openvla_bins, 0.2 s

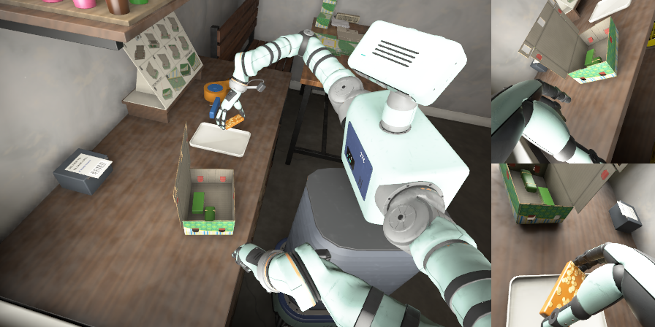R -46 -155 973, 14 67 73, -82 49 -29, 76, tips 12 -5 105, 18 83 106, 3 84 106. L 11 225 562, -7 69 72, 72 53 -44, 60, tips 13 10 103, 13 -89 104, 5 -36 62. Base. Camera 725, 8 -70 -71

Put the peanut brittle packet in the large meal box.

128 133 121 123 106 110 194 128 128 128 128 128 128 128 128 128 128 128 128 128 128 128 192 128 128 128 128 128 128 128 128 128 128 128 128
